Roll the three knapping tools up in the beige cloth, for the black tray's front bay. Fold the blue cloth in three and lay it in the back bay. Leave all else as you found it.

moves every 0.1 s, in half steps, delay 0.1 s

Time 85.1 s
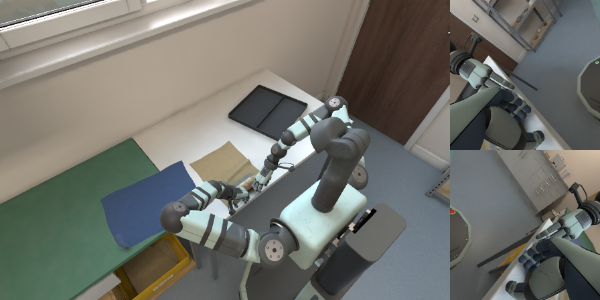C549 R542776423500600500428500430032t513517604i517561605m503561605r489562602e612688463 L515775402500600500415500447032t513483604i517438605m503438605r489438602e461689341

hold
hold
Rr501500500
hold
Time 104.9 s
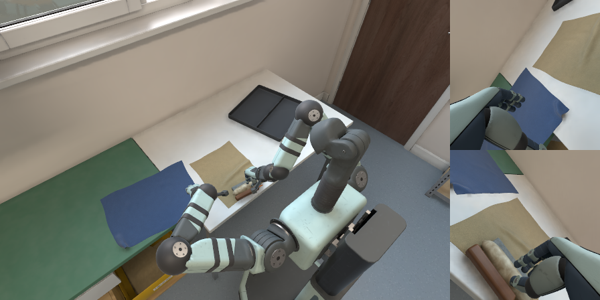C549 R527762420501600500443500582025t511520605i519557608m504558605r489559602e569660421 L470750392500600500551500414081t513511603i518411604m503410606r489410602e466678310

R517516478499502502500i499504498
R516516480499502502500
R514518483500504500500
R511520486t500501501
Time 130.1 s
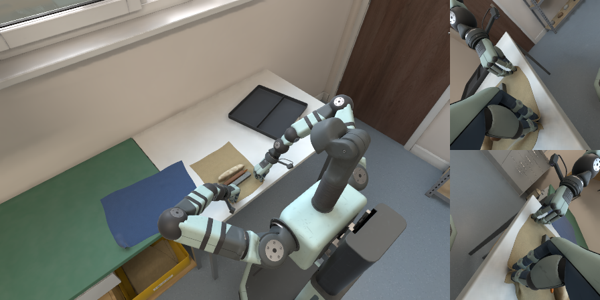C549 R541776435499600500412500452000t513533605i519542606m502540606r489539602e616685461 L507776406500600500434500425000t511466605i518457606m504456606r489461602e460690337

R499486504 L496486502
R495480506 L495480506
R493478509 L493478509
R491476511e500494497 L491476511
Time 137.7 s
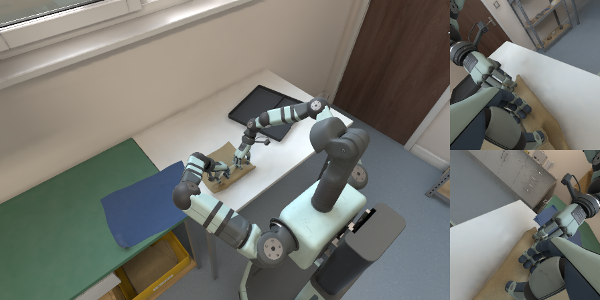C549 R520768452513598484422500437032t513517604i518561605m504562605r490562602e591687459 L494768432513598484422500437033t513483604i518438605m503438605r489438602e469691363

R477492532505502504500 L473494530505498504500
R483478535512508510500 L469478526512492510500
R486464537522514515500 L466462524519486518500
R484458546522518515500 L459456526519482518500
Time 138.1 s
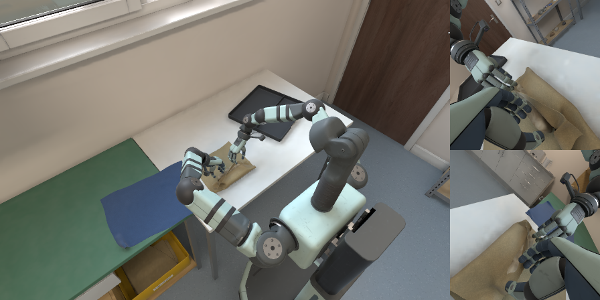C549 R515765461508599490420500441032t513517604i518561605m504562605r490562602e591685458 L486765439508599490425500434033t513483604i518438605m503438605r489438602e470688363

R477462558517518511500 L447462534517480514500
R466474575509520507500 L433472549509480507500
R457482586503522502500 L424482560503478502500
R456482590500522500500 L422484563500478500500
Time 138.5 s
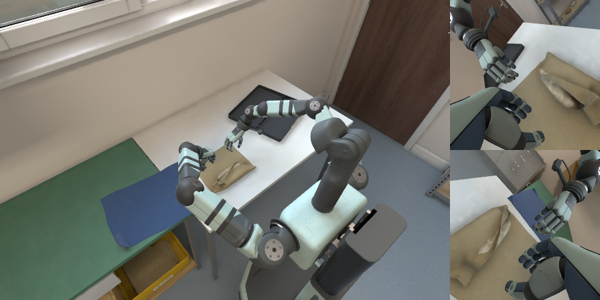C549 R508758476500600500412500453032t513517604i518561605m504562605r490562602e587687457 L473757448500600500436500423033t513483604i518438605m503438605r489438602e472689366

R459482583500520500500 L427484557500480500500
R478486547502514501500 L458486533502488501500
R496494512
R504494498
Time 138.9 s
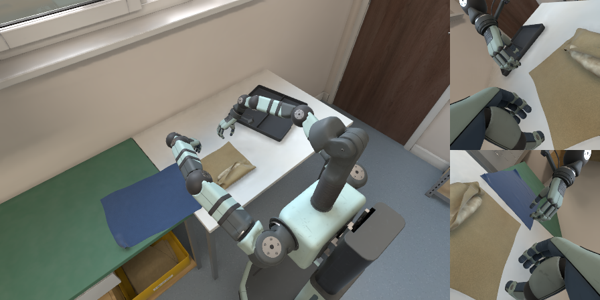C549 R501756490501600500407500464032t513517604i518561605m504562605r490562602e578693455 L461755459501600500445500416033t513483604i518438605m503438605r489438602e477695375

L502496494
hold
hold
R501502498 L501502498
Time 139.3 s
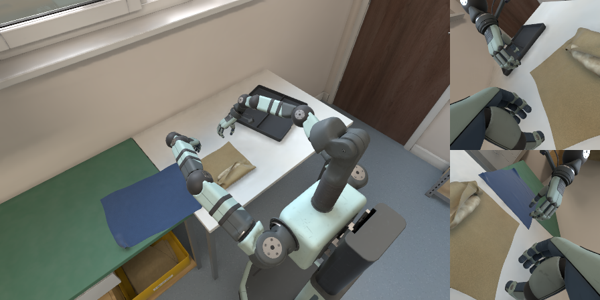C549 R501755490500600500407500464032t513517604i518561605m504562605r490562602e578693455 L461755458500600500445500416033t513483604i518438605m503438605r489438602e477695375

hold
R502500497
hold
hold
L527504460493506492500
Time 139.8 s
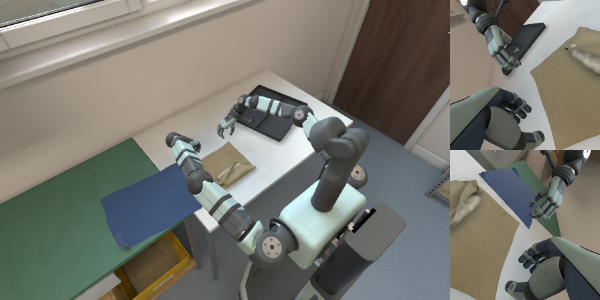C549 R501756490500600500407500464032t513517604i518561605m504562605r490562602e578694455 L461755459500600500445500416033t513483604i518438605m503438605r489438602e477695375

L553508424485512483500
L560508412482514481500
L562510413483516479500
L563512415483516479500
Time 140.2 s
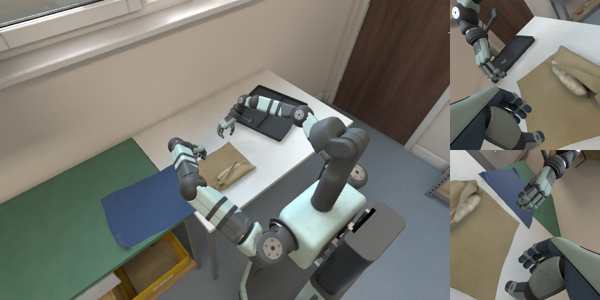C549 R501756490500600500407500464032t513517604i518561605m504562605r490562602e578693455 L471757443511599490438499422033t513483604i518438605m503438605r489438602e471689364

L562512416484514482500e477500461
L561516418485512483500
L558520421490510487500
L556526427495506493500
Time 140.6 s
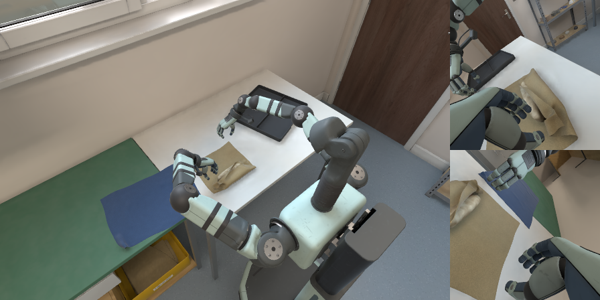C549 R501756490500600500407500464032t513517604i518561605m504562605r490562602e578694455 L485760425523595478430500428033t513483604i518438605m503438605r489438602e465688353

R502498497 L550532438
L531536461498500499500
L511540486
L498532506
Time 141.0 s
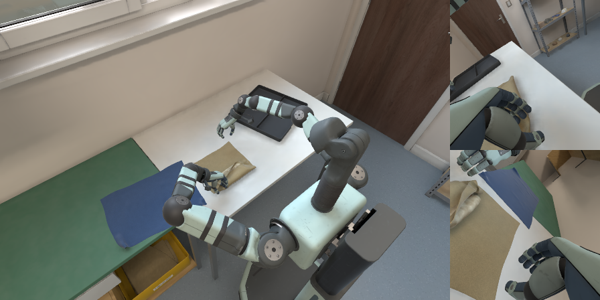C549 R501756490500600500407500464032t513517604i518561605m504562605r490562602e578694455 L494768414524594476429500429033t513483604i518438605m503438605r489438602e462691347

L490520515
L485506519
L484496520
L481492523
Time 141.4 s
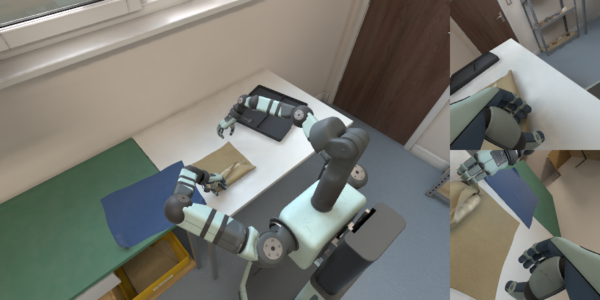C549 R501756490500600500407500464032t513517604i518561605m504562605r490562602e578694455 L491772418524594476429500429033t513483604i518438605m503438605r489438602e463692352

L480490525
L480492528
L479494529
L476500530
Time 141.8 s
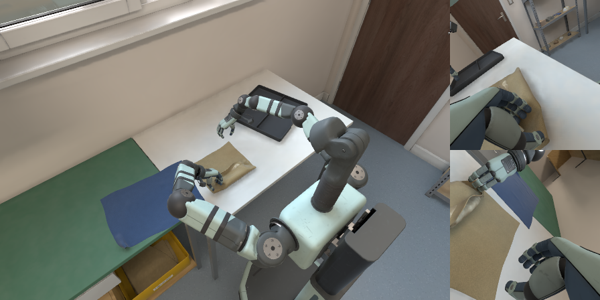C549 R501756490500600500407500464032t513517604i518561605m504562605r490562602e578694455 L486770424524594476429500429033t513483604i518438605m503438605r489438602e466693357

L475500531502500501500
L473486534508496509500
L472466539516492518500
L468452543521488522500
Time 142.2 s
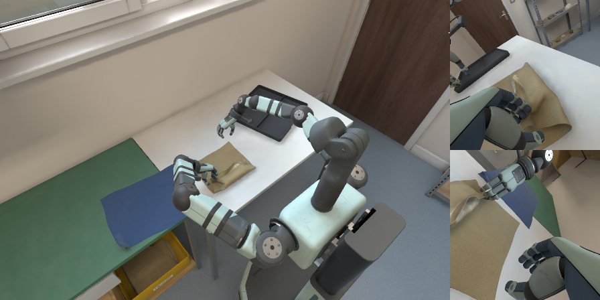C549 R501756490500600500407500464032t513517604i518561605m504562605r490562602e578693455 L479768432520596480431500428033t513483604i518438605m503438605r489438602e468693361

L466452549521486522500
L456460562516486518500
L447468576512486514500
L445474582510484513500
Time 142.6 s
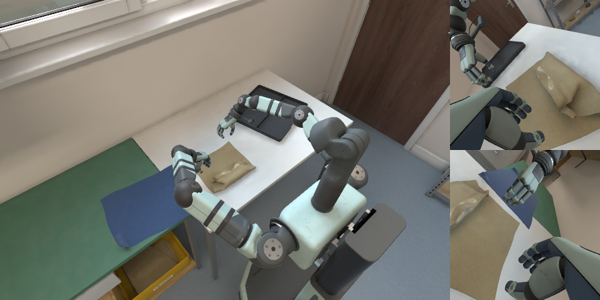C549 R501756490500600500407500464032t513517604i518561605m504562605r490562602e578694455 L470759445507600494438500421033t513483604i518438605m503438605r489438602e472691367

L450476575510484513500
L471484543
L491492511502496504500
L500498497502498501500
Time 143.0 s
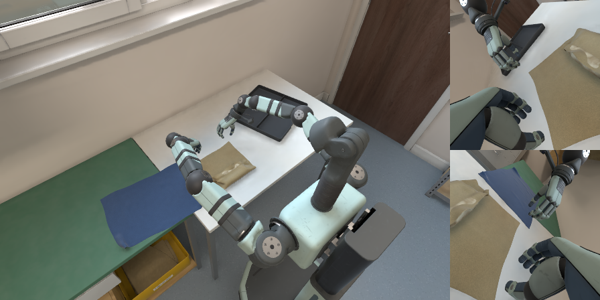C549 R501756490500600500407500464032t513517604i518561605m504562605r490562602e578693455 L460755459501600499445500416033t513483604i518438605m503438605r489438602e478695376

hold
R501504498 L502506497
R502532504500494500500 L503532500500506500500
R503560510500490500500 L500560503500510500500
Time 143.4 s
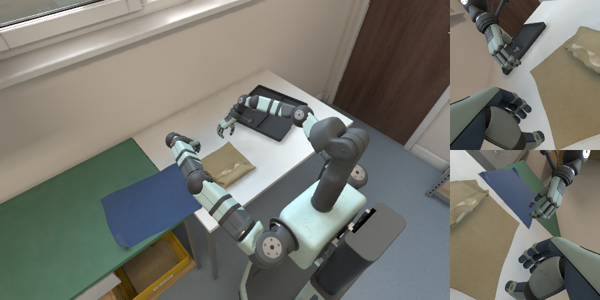C549 R501757490500600500407500464032t513517604i518561605m504562605r490562602e577696455 L460756459500600500445500416033t513483604i518438605m503438605r489438602e478697376

R504572511500492500500 L501572506500508500500
R504568508500494500500 L500566503500506500500
R504552501500496500500 L503552500502504501500
R504538495 L504538495
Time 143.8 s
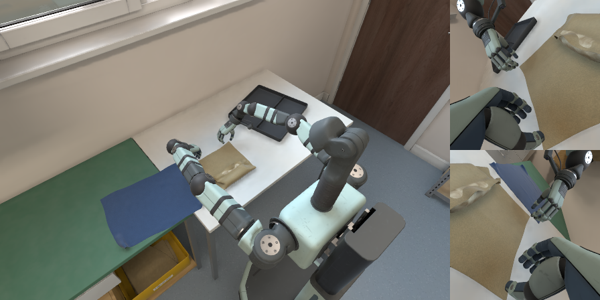C549 R501772493501600500409500458032t513517604i518561605m504562605r490562602e572709455 L460772460500600500440500420033t513483604i518438605m503438605r489438602e480709381

R504528495 L503528493
R504520495 L504520495
R504510495 L502510497
L504508495
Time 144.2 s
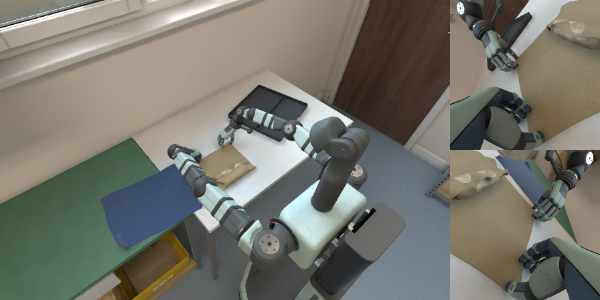C549 R501777493500600500409500458032t513517604i518561605m504562605r490562602e571713454 L460776460500600501440500420033t513484604i518438605m503439605r489438602e481713381

hold
Ri500501501
Li500499500r500501500
R501506496t500504500i500497500m500496500r500496500 L504508498t500496500i500503500m500503500r500504500
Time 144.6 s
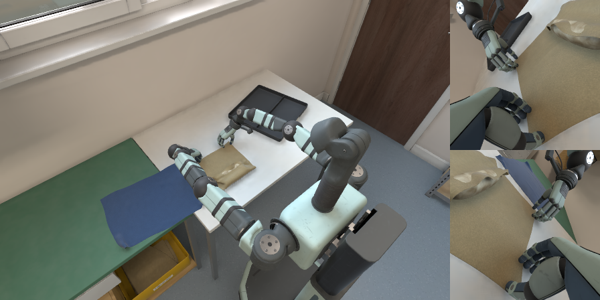C549 R501777493500600501409500458032t513517604i517561605m504562605r490562602e571713454 L460776460500600501440500420033t513484604i518439605m503439605r489438602e481713381

R499508494t500505500i500495500m500495500r500495500 L506506499t500495500m500505500r500505500
R498508493i500495500m500495500 L506506499i500504500r500505500
R499508494t500505500i500495500m500495500r500495500 L506506499t500496500i500503500m500505500r500505500e514518514
R499508494t500504500i500495500m500495500r500495500 L506506499t500496500i500503500m500505500r500505500e514518514
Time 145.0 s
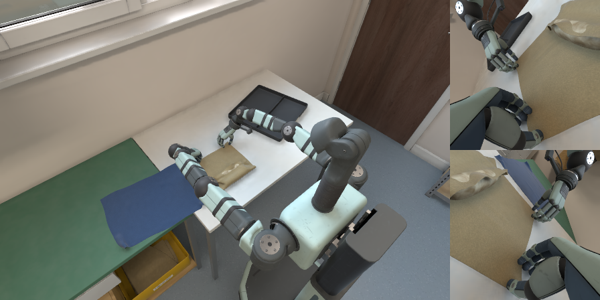C549 R500777493500600501409500458023t513521604i518556605m504556605r490557602e570714453 L460776461500600501440500420025t512480604i518442605m503443605r489444602e482714383

R499508494t500504500i500495500m500495500r500495500 L507506501t500496500i500503500r500505500e509514507
R499508494t500504500i500495500m500495500r500495500 L506506499i500503500m500505500r500506500e509514507
Rt500505500i500494500m500495500r500495500 L506506499t500496500i500503500m500505500r500506500e508514506
R502508494t500505500i500494500m500495500r500495500 L507506501t500496500i500503500m500505500r500506500e508514506
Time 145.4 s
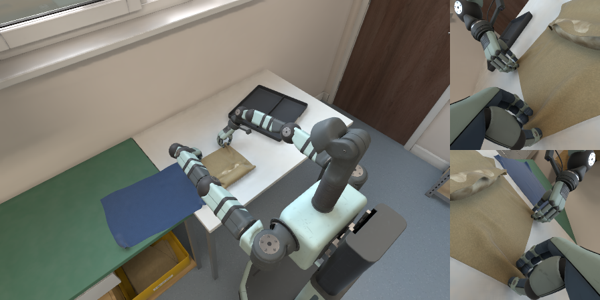C549 R499777492500600501409500458014t513524605i518552606m504551606r490551602e569715453 L461776462500600501440500420018t512478604i518446605m503448605r489451602e484715384

R501508496t500505500i500494500m500494500r500495500 Lt500495500i500503500m500505500r500506500e506512505
R501508496t500505500i500493500m500494500r500495500 L507506498t500495500i500503500m500505500r500506500
R502508494t500505500i500493500m500494500r500495500 L507506498t500495500i500503501m500505500r500506500
Rt500505500i500492499m500494500r500495500 Lt501495500i500503501m500505500r500506500
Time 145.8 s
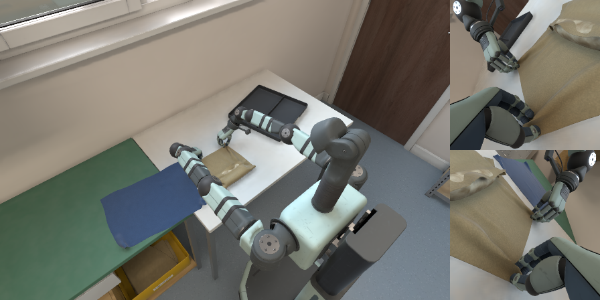C549 R498777492500600501409500458002t513530605i518545606m504544606r490545602e568715452 L462776462500600501440500420009t512473604i518450605m503453605r489458603e485716385

Rt500506500i500493498m500494500r500495500 Lt501495500i500504500m500505500
Rt500507499i500497499r500495500 Lt500495500i500506500m500506500
Rt500504499i499496499m500497499 Lt500495500i500506500m500506500
R505510497t501512496i499491497m500495497 Lt500495500i500506500m500501500
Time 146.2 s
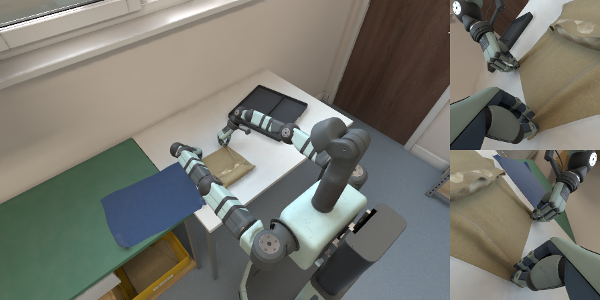C549 R498777492500600501409500458000t513531606i518543606m504541607r489539602e568715452 L462776463500600501440501420000t512469605i518455606m503458606r489462603e485716385

Rt502518493i498488495m500493496 Lt500493500i500507498m500500499
Rt502521492i498486494m500492496 Lt500492499i500506498
Lt501492497m500505498
Lt501485494i499509496m501508497
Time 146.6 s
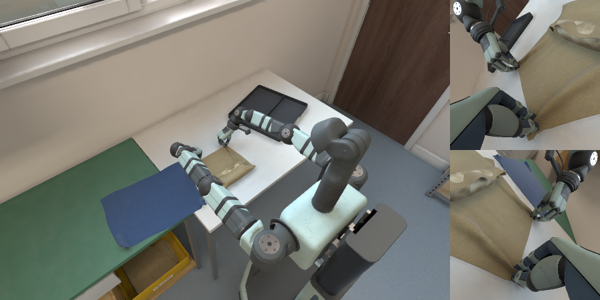C549 R498777492500600501409500458000t512532605i519542605m502540606r490538602e568716452 L462776463500600501440501420000t512468606i518457606m503457606r489462603e485716385

L501508496t502479491i498513495m501509497
Rt502520492 Lm501508497
hold
R505506497
R505504497 L502504494
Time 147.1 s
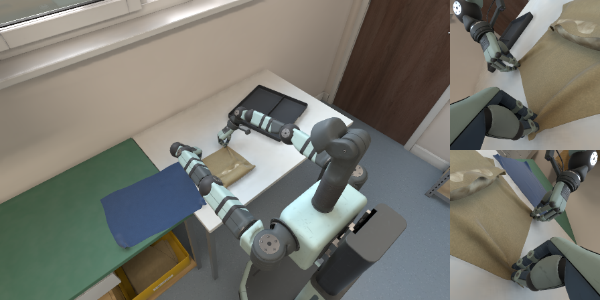C549 R498777492500600501409500458000t513532605i520541605m502540606r490538602e568716452 L462776463500600501440501420000t513468605i520458605m504459606r489462603e485716385

R504502495 L502502494
R504500495 L501500493
R507494495 L501494493
R508486493 L503486493t502478491
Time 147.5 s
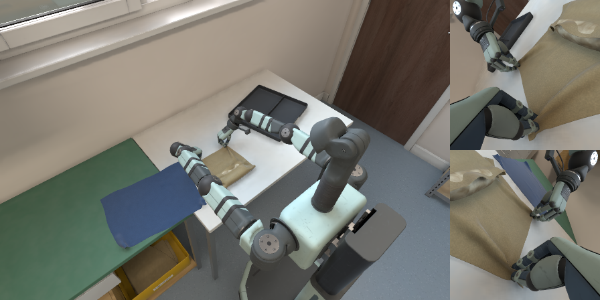C549 R498777492500600500409500458000t513532605i520541605m502540606r490538602e569714452 L462776463500600500440500420000t513468605i520458605m504459606r489462603e484715384

R510476490 L507476488500500500500
R512470489 L510470485m500507496
R511466486 L510466485
R511464486 L508464486
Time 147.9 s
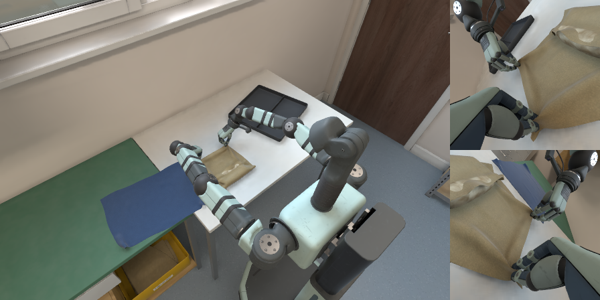C549 R499772491500600500409500458000t513532605i520541605m502540606r490538602e573705455 L463771461500600500440500420000t513468605i520458605m503460606r489462603e480707381

R509472492 L507472488
R507488495
hold
hold
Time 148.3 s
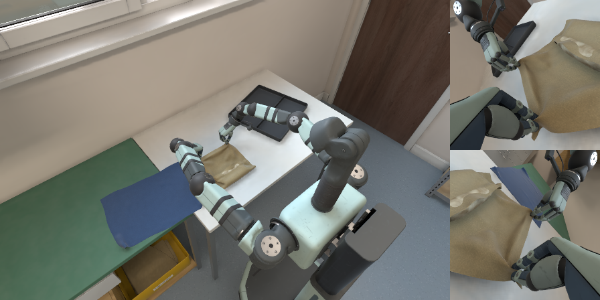C549 R500768489500600500409500458000t513532605i520541605m502540606r490538602e575701456 L464767460500600500440500420000t513468605i520458605m502460606r489462603e479703379

hold
R502498497
R505492494 L505494491
R516474477 L514474476
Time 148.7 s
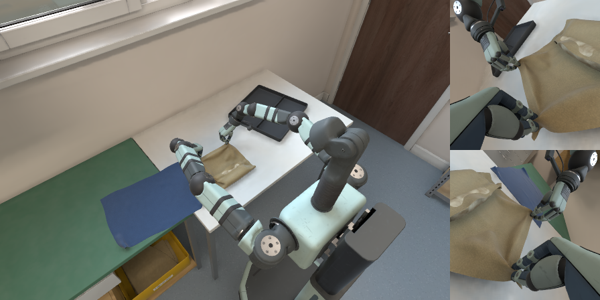C549 R500768489500600500409500458000t513532605i520541605m502540606r490538602e575701456 L464767460500600500440500420000t513468605i520458605m502460606r489462603e478702378

R530454460 L525454459
R537444448e557438509 L533446449
R540448447 L537448448
R541458448 L540458447
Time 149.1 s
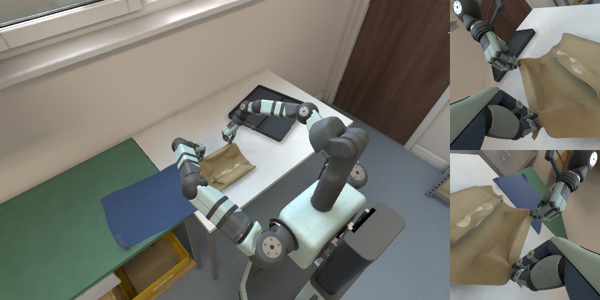C549 R506758480500600500409500458000t513532605i520541605m502540606r490538602e588686458 L469757452500600501440500420000t513468605i520458605m502460606r489462603e472689365

R544468445 L541468446
R546476442 L543476443
R548486443 L546484439
R547500445 L545500441
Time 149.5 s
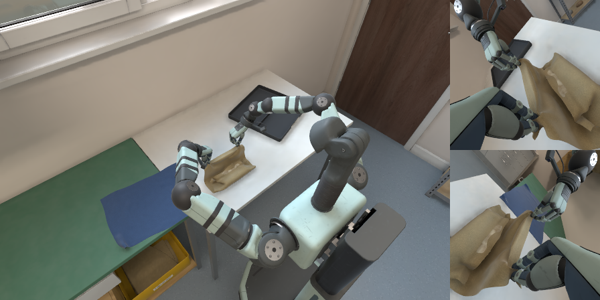C549 R515752469500600500409500458000t513532605i520541605m502540606r490538602e601678457 L479751440500600501440500420000t513468605i520458605m502460606r489462603e468682352

R544514448 L541514446
R542524451 L538522449
R540528453 L539526452
R537530458 L536530455
